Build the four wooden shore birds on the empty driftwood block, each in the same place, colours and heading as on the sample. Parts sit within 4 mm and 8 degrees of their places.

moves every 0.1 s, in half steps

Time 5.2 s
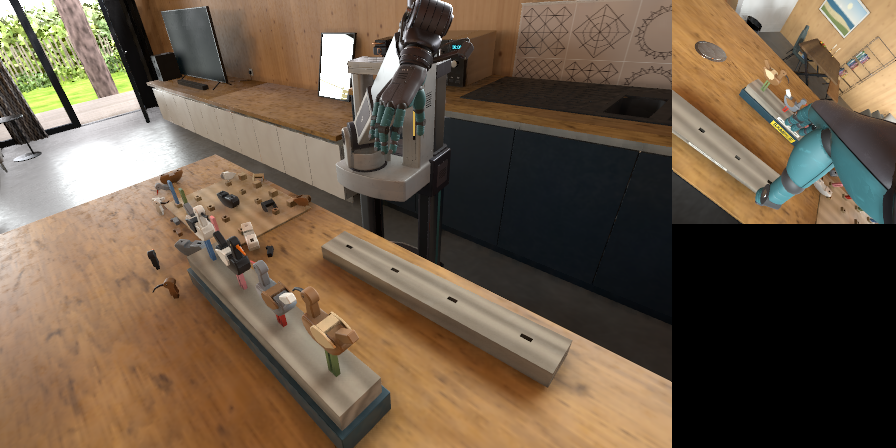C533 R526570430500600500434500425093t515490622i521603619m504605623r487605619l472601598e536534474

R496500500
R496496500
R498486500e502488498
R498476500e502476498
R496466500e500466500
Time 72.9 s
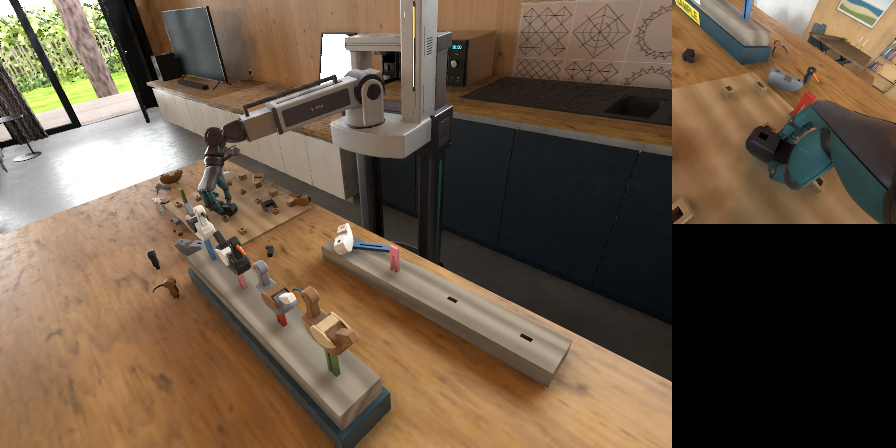C533 R385646517524596488455500411029t515524622i524568623m506568623r491531578l482532570e405596560

Rt500504500i500495500m500495500
Rt500501500i500499500m500499500
Rt500505499i499497499m500498499r500500498l501500500
Rt501510497i499495499m500496498r500499496l501499497
Rt501513497i499494499m500494498l502499496
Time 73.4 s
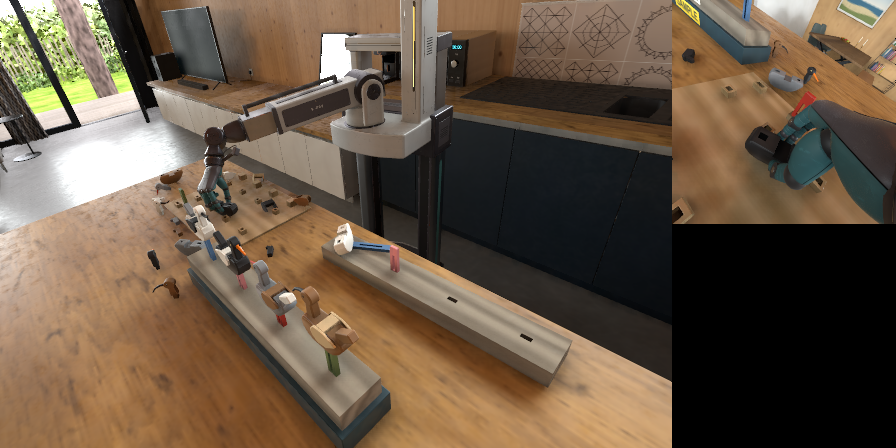C533 R385646517524596488455500411026t515525622i524566623m506566623r491531576l482532568e405596560

Rt501512497r500499496
R500498500t501513497i499493499m500494498r500499496l502500496
R500490498t501512497r500499496l501499496
R498480498r500499496l501499496
R498468500500500498500t501511497r500499496l501499496
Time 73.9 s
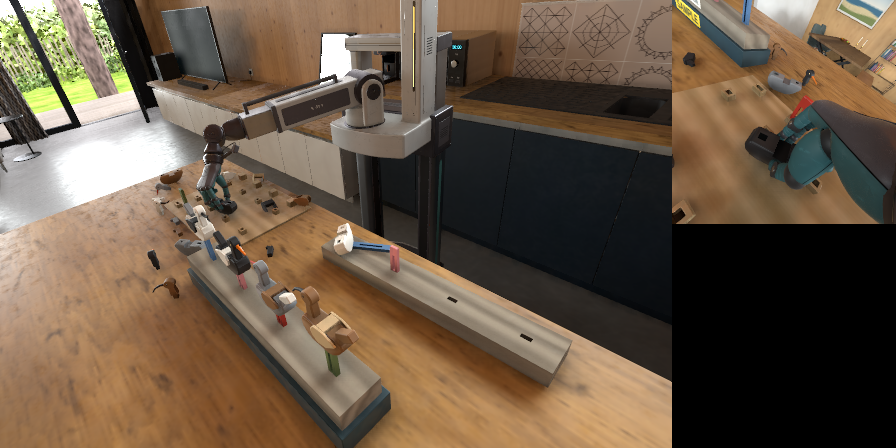C533 R385643517524596488455500411026t515526622i523566623m507566623r492529571l484530562e405594559

R500462500r500499496l501500497
R498476500m499494498r500499496l500500497
Rr500499496
R498500498r500500496l500500498
Rr500500496l500501499
R502498496
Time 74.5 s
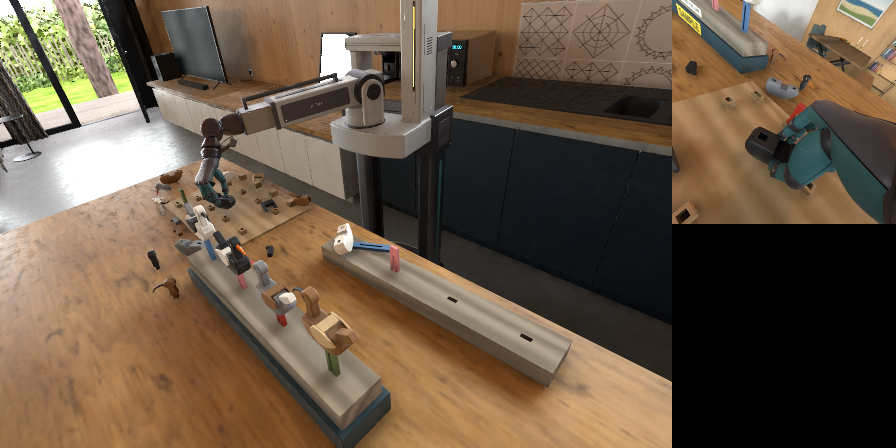C533 R385639517524596488455501411026t515525622i523566623m506566623r492528566l483531557e405589559

R521492483500502500500
R542484469
R559476454500504500500
R572470441498506500500
R573468431498506500500
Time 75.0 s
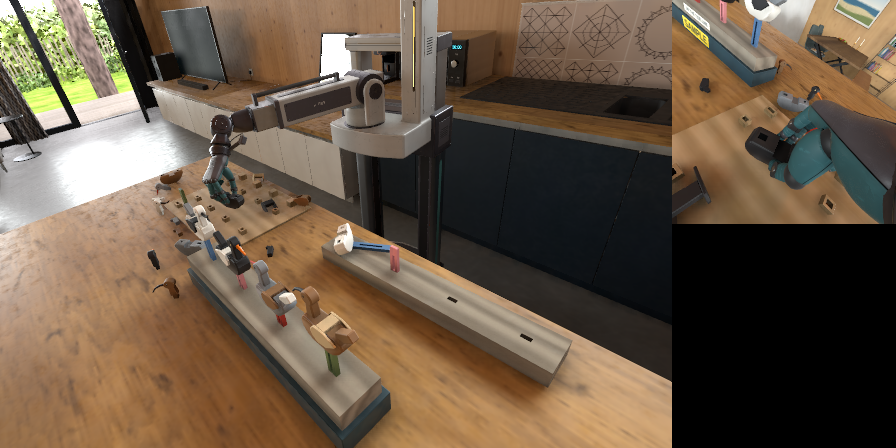C533 R398634507524596487452500412026t515525622i523566623m506566623r492528565l483531557e418585552

R569466422500506500500
R566468416500506498500
R562468414498506498500
R562466418498506500500
R567468422498506500500
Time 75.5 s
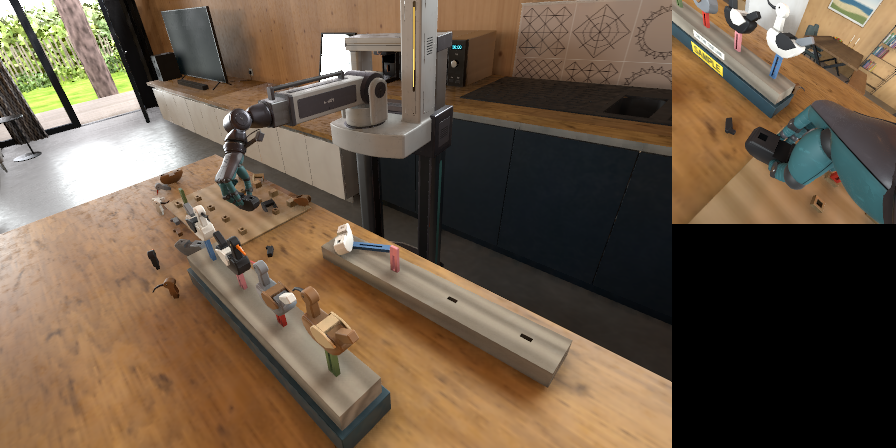C533 R416624485523596486447501415026t515525622i523566623m506566623r492528565l483531557e435578534

R571468425498506500500
R575468427498506498500
R577466433498504498500
R580466437498504500500
R584466439498506500500
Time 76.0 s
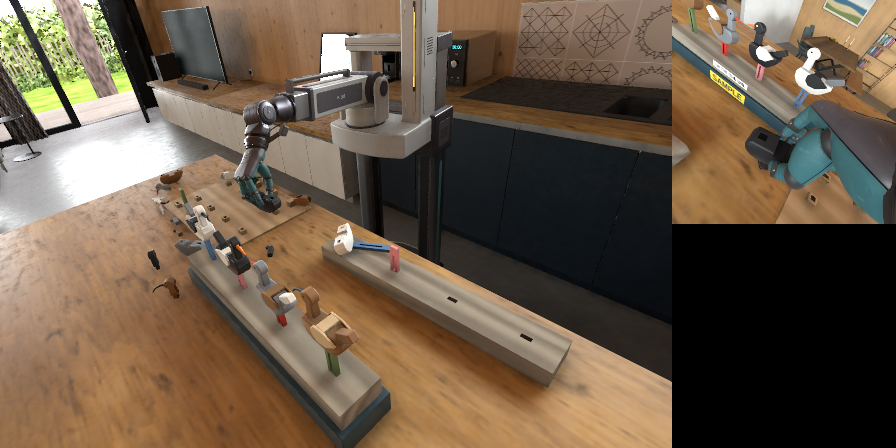C533 R438615465522596485442500418026t515525622i523566623m506566623r492528565l483531557e453571519

R588466444498506498500
R590468450498506498500
R593468454
R595468458498504498500
R595470460498506498500
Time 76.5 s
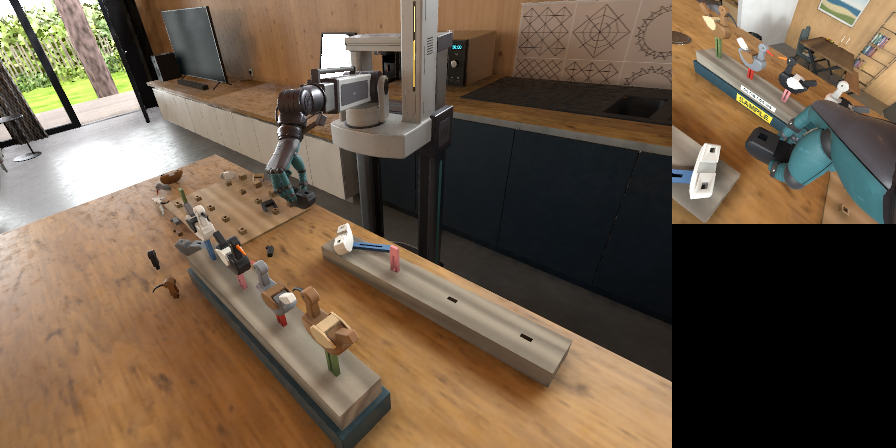C533 R464606452521596483438500422026t515525622i523566623m506566623r492528565l483531557e475564508

R597476460500506498500
R595486456500506498500
R590492448498506498500
R586498440498506500500
R584510435500506500500
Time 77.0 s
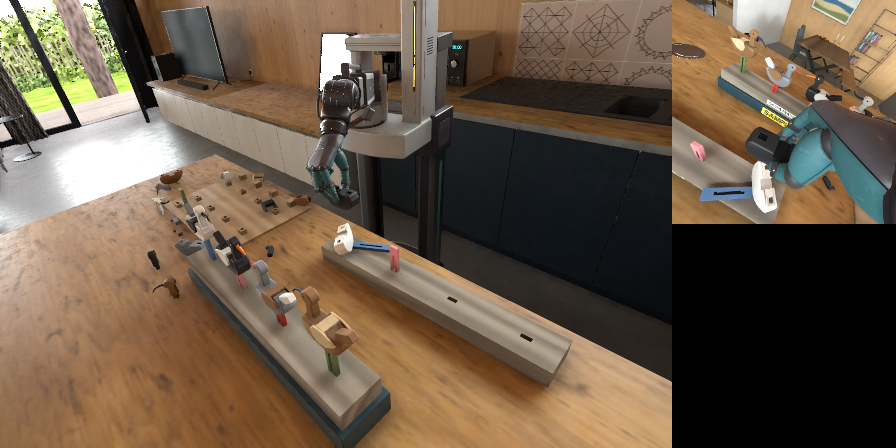C533 R490603438520596481433500426026t515525622i523566623m506566623r492528565l483531557e498560495

R584520435500506498500
R580530439498506498500
R572538443
R561540452498504500500
R547536463
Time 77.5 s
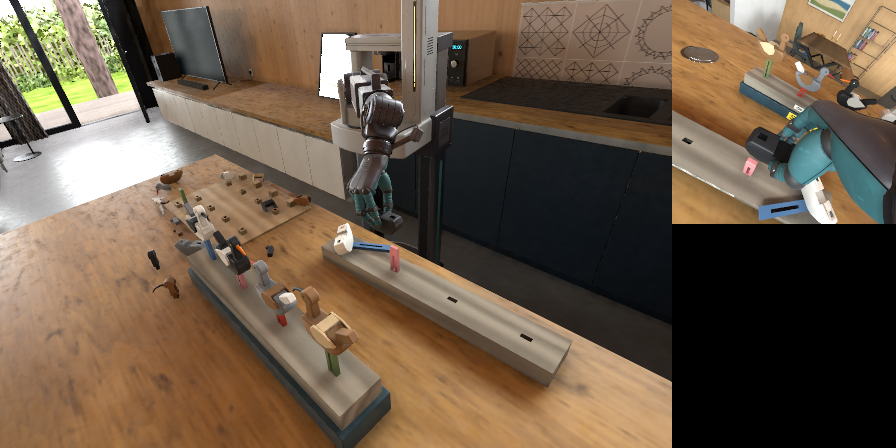C533 R510611423520596480429500429026t515525622i523566623m506566623r492528565l483531557e517567479

R528536478500502498500
R509534493
R498520500
hold
hold
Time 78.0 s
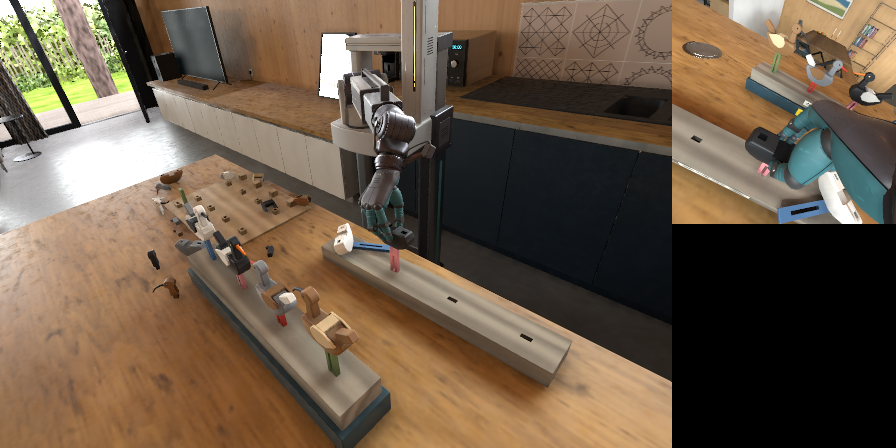C533 R516618419520596480428500430026t515525622i523566623m506566623r492528565l483531557e521573476

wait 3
R496498502
hold
hold
R496500500
hold
R498502500498502500500
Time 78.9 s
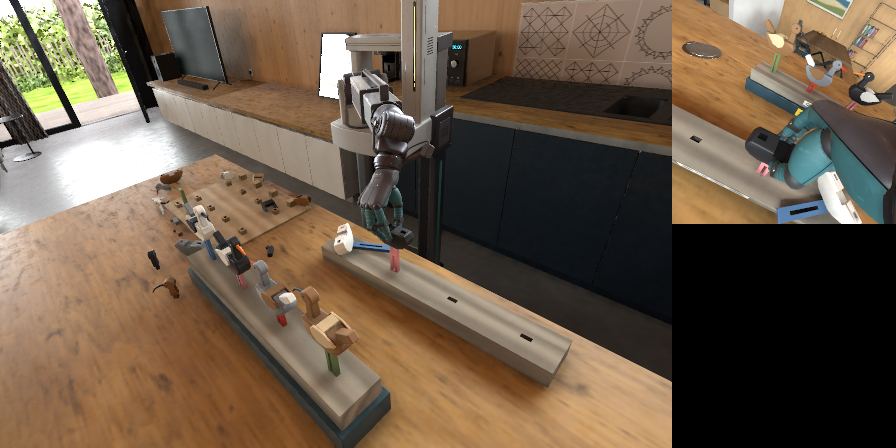C533 R515618419520596479428500431026t515525622i523566623m506566623r492528565l483531557e520573476

R498504500498504500500
R498508500
R498510500
R496508500
R496508502
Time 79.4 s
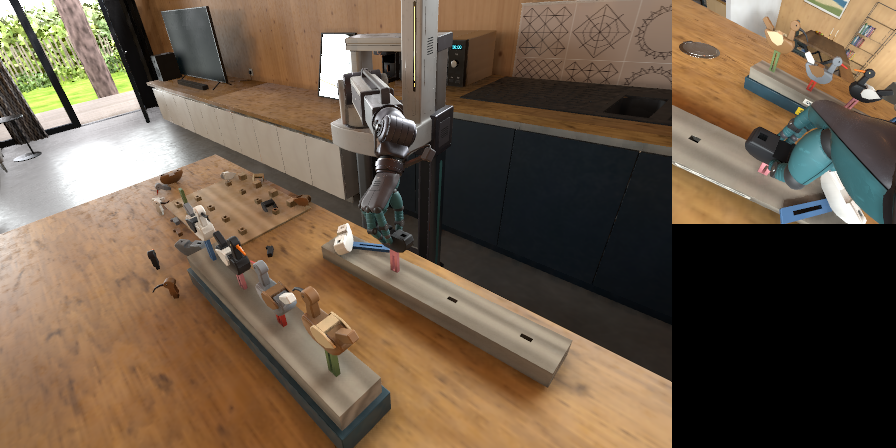C533 R516621419519596478427499432026t515525622i523566623m506566623r492528565l483531557e521575476

R496508502
R498508500
R498506500
Rt500511497m500495498r500501498
hold
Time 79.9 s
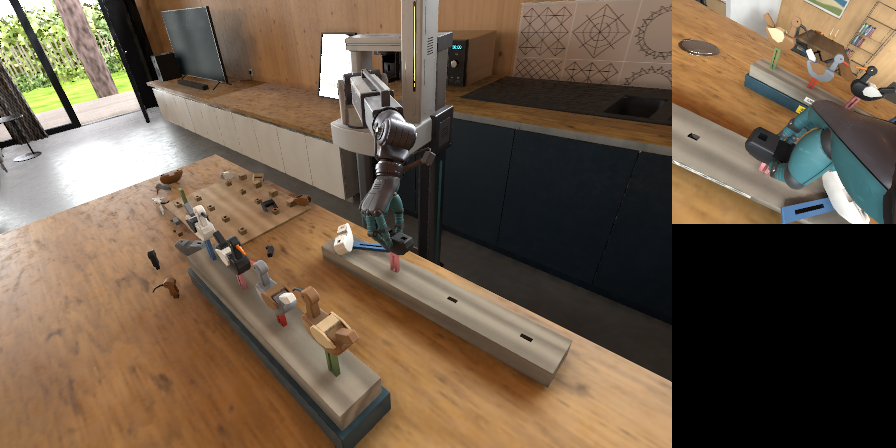C533 R516622419519596478427499432026t514525622i523566623m506566623r492529564l483531557e521577476

hold
R496502500
R496508500
R498510500
R498508500
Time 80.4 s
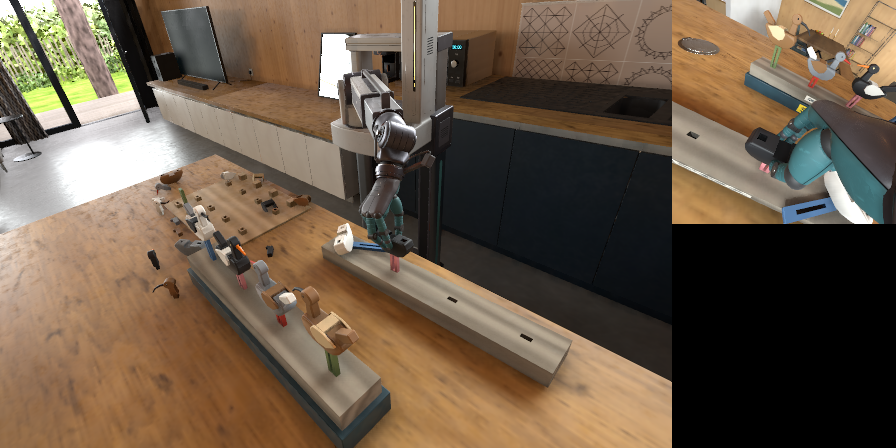C533 R516624419519596478427499432026t514526622i523566623m506566623r492529564l483531557e521578476

R498504500
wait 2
Rt501505499i500497500m500497500r500500499
Rt500501500i500501500m500500501r500500501l500500501
Rt500499500m500501500r499500500l499500500
Rr500500499l500500499
Rt500499500i500501500m500501499r500500499l501500500
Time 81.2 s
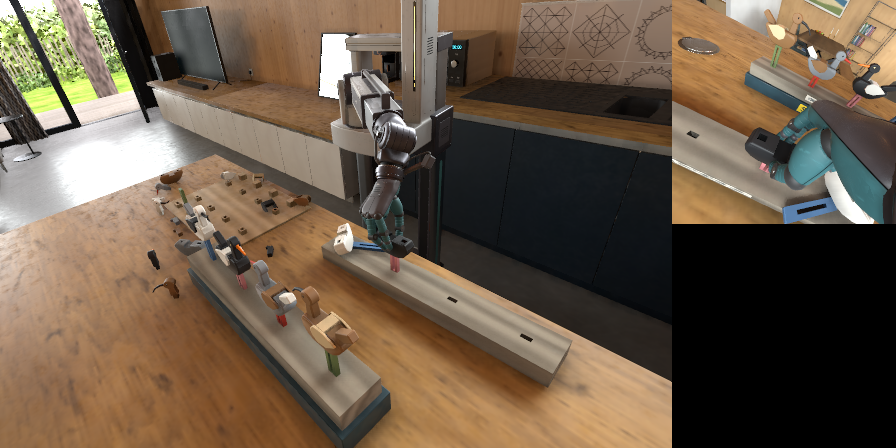C533 R516624419519596478427499432029t514524622i523567623m506568623r492529565l482531557e521578476

Rt500499500m500501500l501500500
Rt500495500i500505500m500505500r500500501l500500501
Rt501493500i500511500m500508500r499501505l500499505
Rt501495500i500510500r499501506l500500509
R496500500t501498500i500506499l500501510
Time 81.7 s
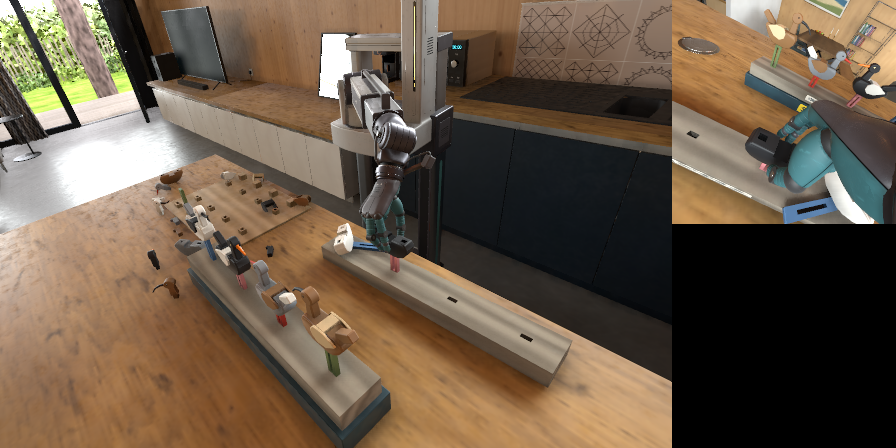C533 R516625419519596478427499432043t515518622i524577624m506575623r492530569l482530561e521578476

Rt500501500i500500499r500500506
Rt500501500r500500505
R498496500r500501504
R498486500r500501503l500501502
R498478502l500501502
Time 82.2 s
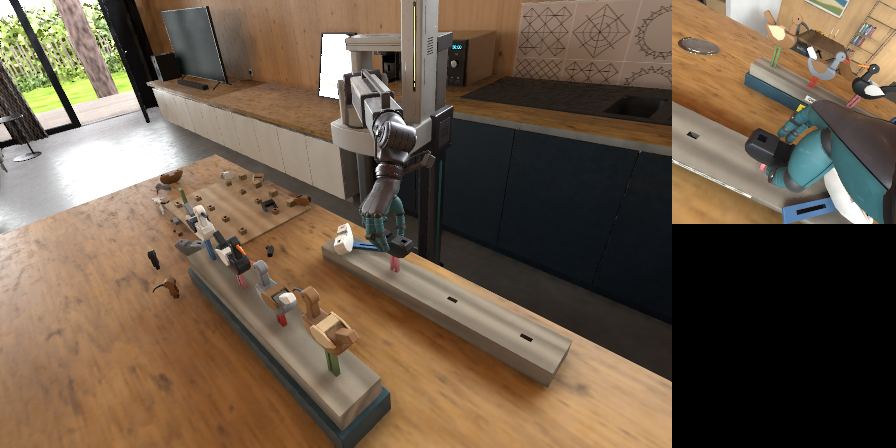C533 R516623419519596478427499432043t515519622i523577623m506576623r492531576l482532568e521577476

R496472502l500501503
R492466503502504500500
R483460509506512498500
R475462518510518497500
R464474526514524495500
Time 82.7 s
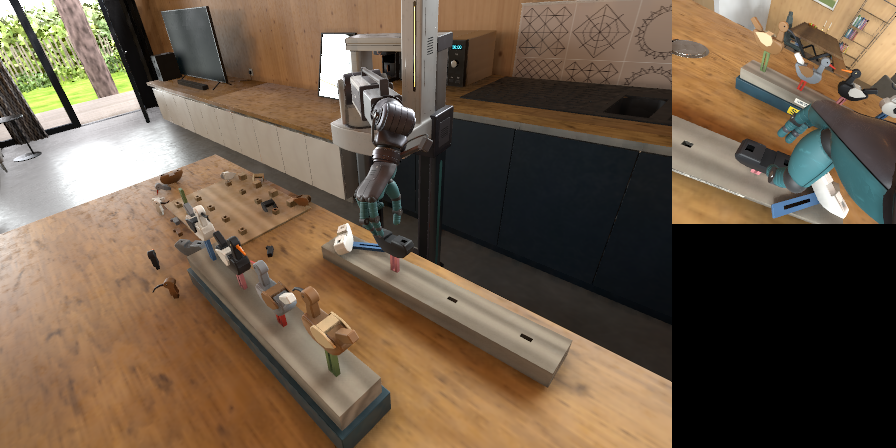C533 R513614421519596481422503438043t515519622i523577623m506576623r492531578l482533570e520568476

R458486527514528495500
R456498529516530493500
R454506531519530491500
R454512531517530491500
R456516531517530489500
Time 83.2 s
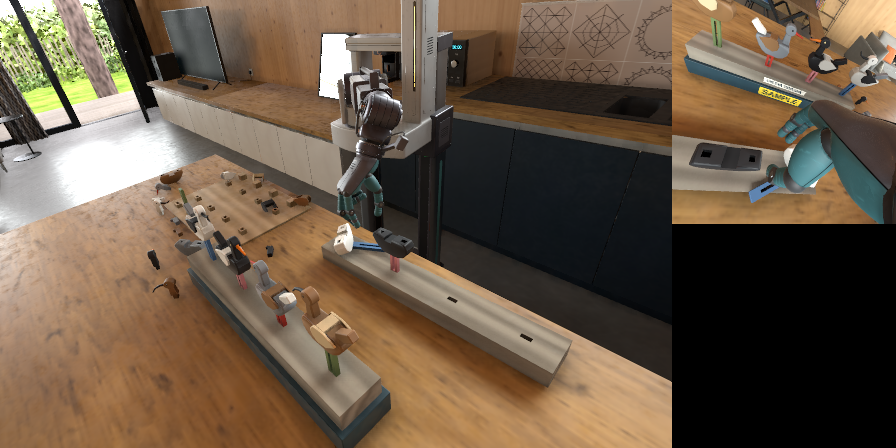C533 R501614430522597490409516463043t515519622i523577623m506576623r492531578l482533570e514564474

R454520531517530489500
R454522531515530489500
R454524531515530487500
R454524531513530487500
R454522529513530487500
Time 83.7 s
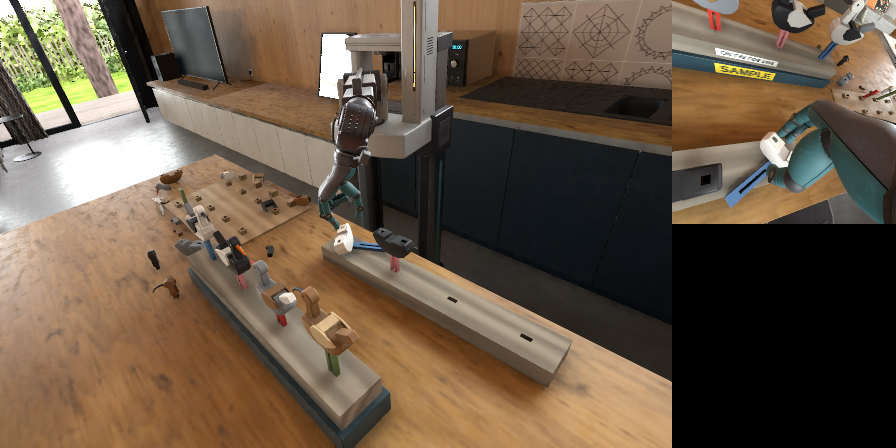C533 R490620439531595495405531493043t515519622i523577623m506576623r492531578l482533570e502567472

R458520527511528487500
R464518524509522489500
R473518518507516492500
R483524511504510496500
R492522505502506498500
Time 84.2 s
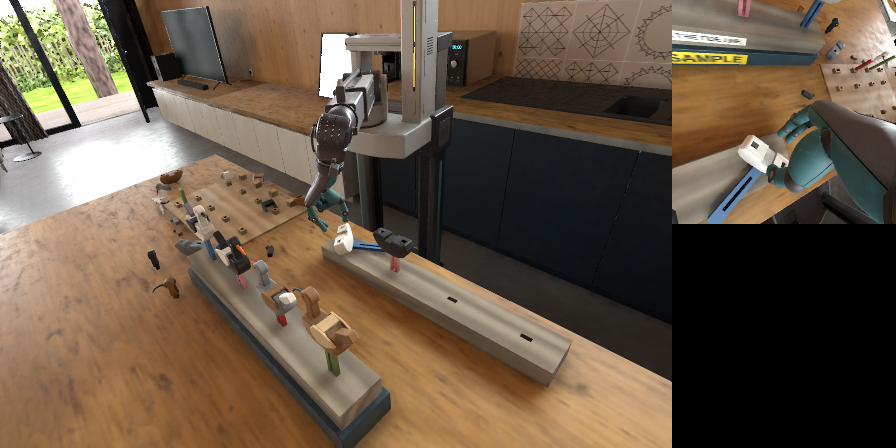C533 R482626444538592495409539514043t515519622i523577623m506576623r492531578l482533570e492570472

hold
hold
hold
R506520500498498498500
R514538499
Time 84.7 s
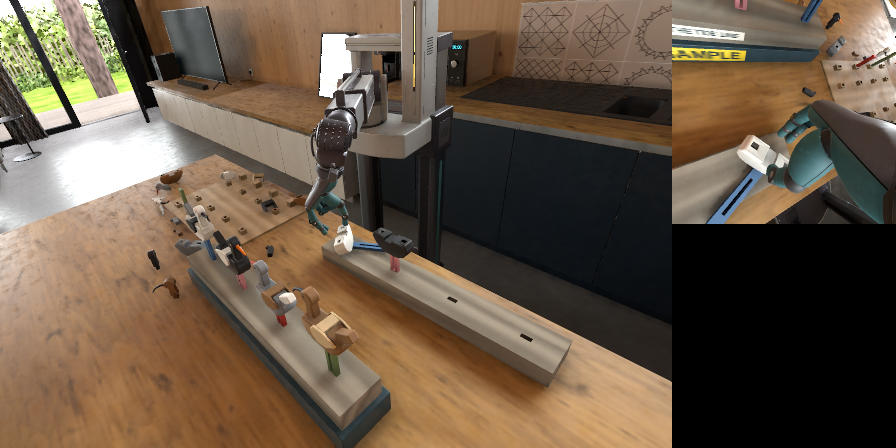C533 R483629445539592494409540514043t515519622i523577623m506576623r492531578l482533570e492573472

R514536497498498500500
R510528497
R506522498
R506518500
R502510500
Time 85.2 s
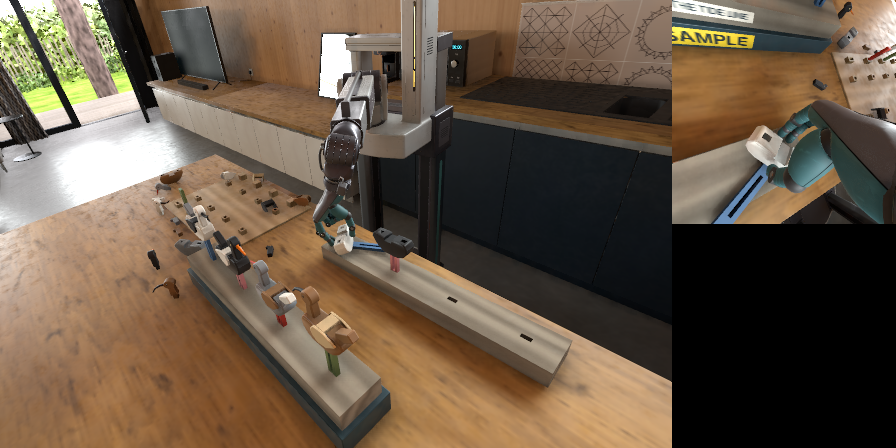C533 R486637444539592494409540513043t515519622i523577623m506576623r492531578l482533570e495580472

hold
R498500500
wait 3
Rt500503500i500497500m500496500
Rt500505500i500495500m500495500
Rt500505500m500495500
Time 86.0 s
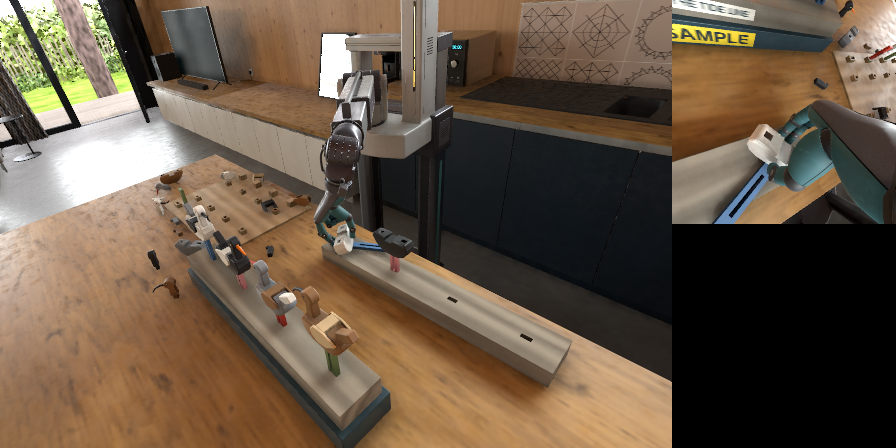C533 R486637444539592494409540513036t515522622i523573623m506572623r492531578l482533570e495580472

Rt500504500i500495500m500495500
Rt500504500i500495500m500495500
Rt500504500i500495500m500495500
Rt500505500i500495500m500495500
Rt500501500i500499500m500499500
Rt501506498i500498499m500497498r500500499l501500500
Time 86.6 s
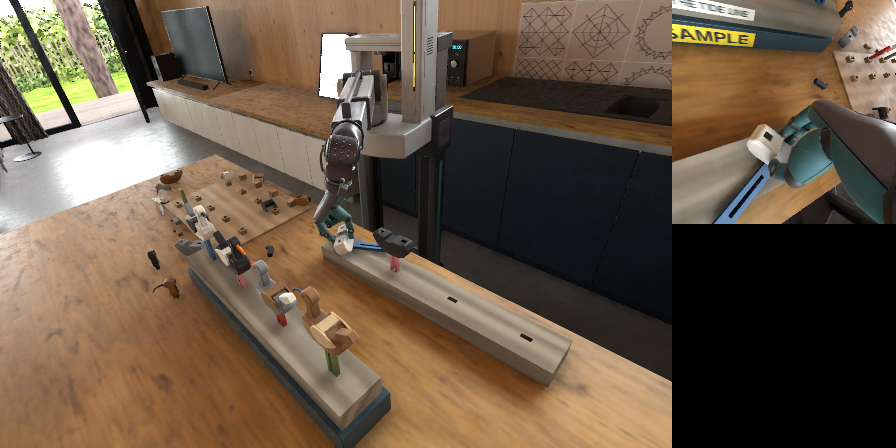C533 R486637444539592494409540513028t515525623i524568623m506568624r492531578l482533570e495580472

Rt501511497i499496499m500495498r500499496l501499497
Rt501513496i499494499m500494498l502499496
Rr500499496
Ri500493499m499493498r500499496l502499496
Rr500499496l501499496
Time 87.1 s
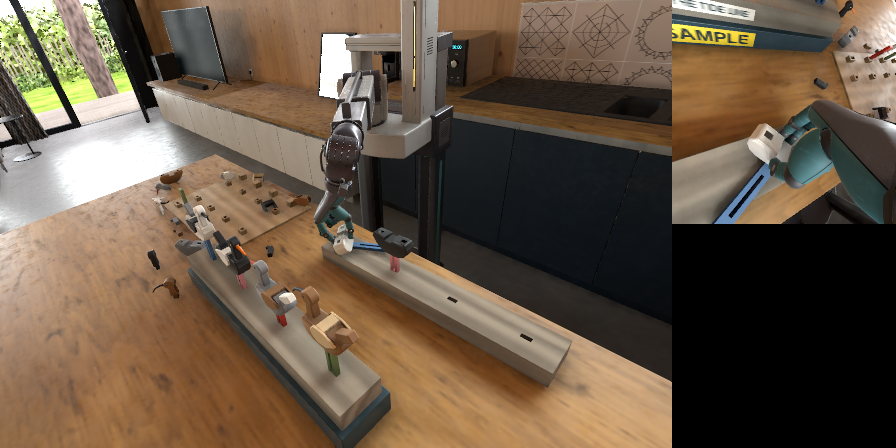C533 R486637444539592494409540513026t515527622i524567623m506567623r492530573l483531564e495580472

Rr500499496l501499496
Rr500499496l501499496
Rr500499496l501500497
R498494502r500499496l500500497
R498486502i499494499r500500496
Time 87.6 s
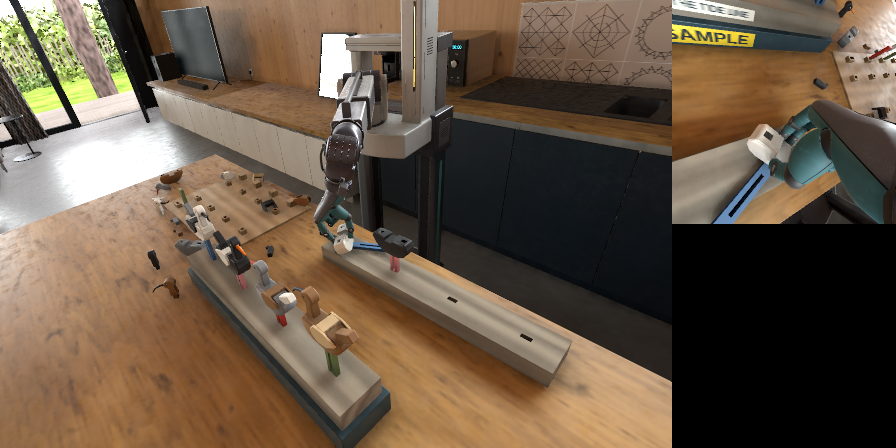C533 R486636444539592494409540513026t515526622i524567623m506567623r492528568l483530559e495580472

R496478500
R496470500t501511497m500494498r500500497l500501499
R498472500
R498484500r499500497
hold
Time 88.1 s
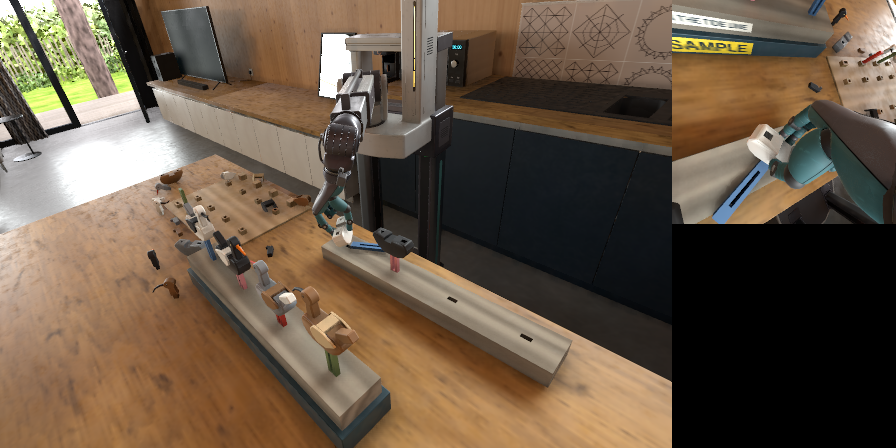C533 R486631444539592494409540513026t515526622i524567623m506567623r492528564l483531557e495575472

Rr500501498
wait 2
R489498489502492506500
R480498475501484512500
R470498462501480518500
R465502458501476522500
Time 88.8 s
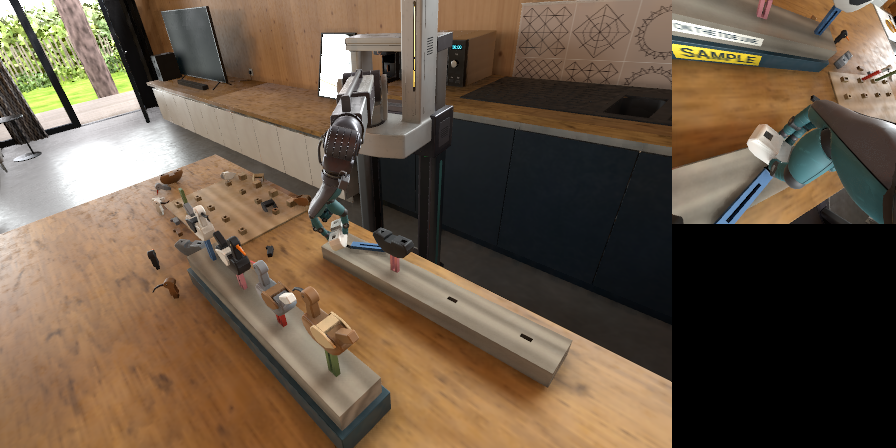C533 R482631439532595499405532504026t515526622i524567623m506567623r492529564l483531557e495575468

R463508453498472524500
R461516451496470526500
R461524453494470526500
R463532455492472526500
R467536460492476524500
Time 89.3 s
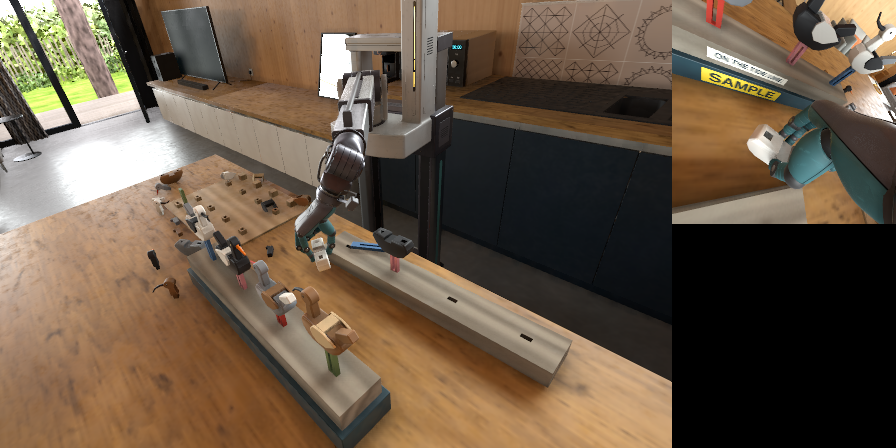C533 R472636426509600502403509477026t515526622i524567623m506567623r492529564l483531557e496583461

R472540468493480518500
R481542481495486510500
R488540493496494506500
R494522500
R498508502
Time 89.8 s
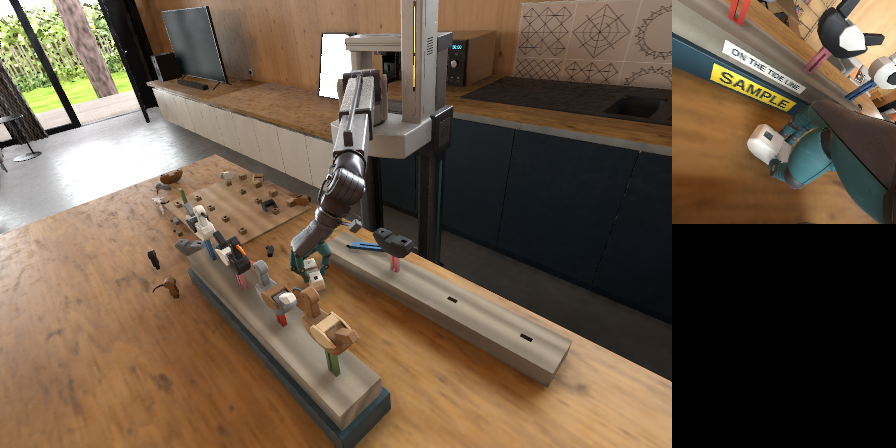C533 R467646421499600499406499466026t515526622i524567623m506567623r492529564l483531557e495594460

hold
hold
R498504500
R498510500
R498508500t500510498
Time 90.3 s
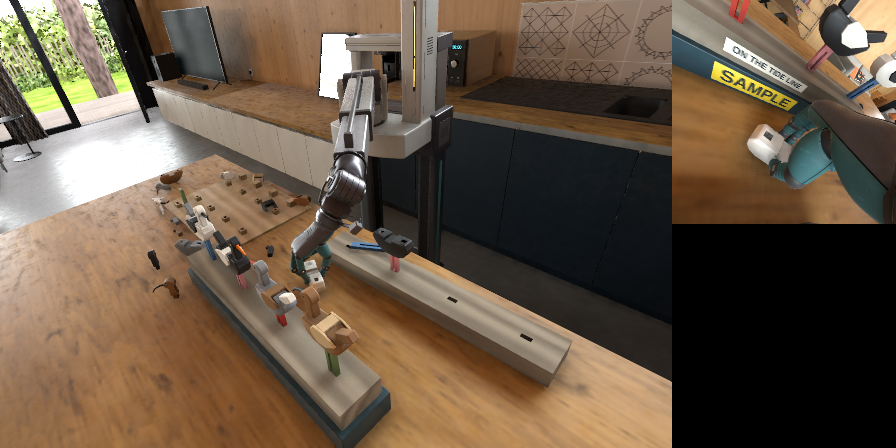C533 R467648421499600498406499467026t515526622i524567623m506567623r492529564l483531557e495595460

hold
R498500502
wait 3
Rt500505498i500497499m500497499
Rt500499500i500499500m500499500r500499500
Ri500501500m500501500r500500501
Rr500500499
